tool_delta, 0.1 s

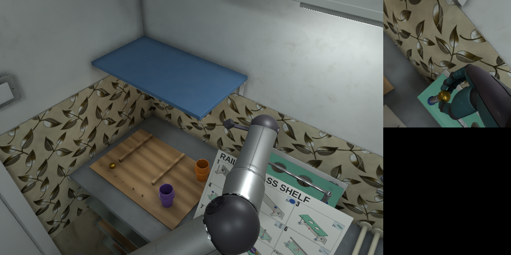R 221 751 700, 0 100 0, 34 0 94, 19, tips 13 28 124, 24 62 125, 7 63 125, -10 43 56, -22 42 51. Base. Camera 1834, 0 68 74, 100 0 0

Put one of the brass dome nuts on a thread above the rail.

R500500502500500500506t500496500i500504500m500504500r500500500l501499500 B500500500
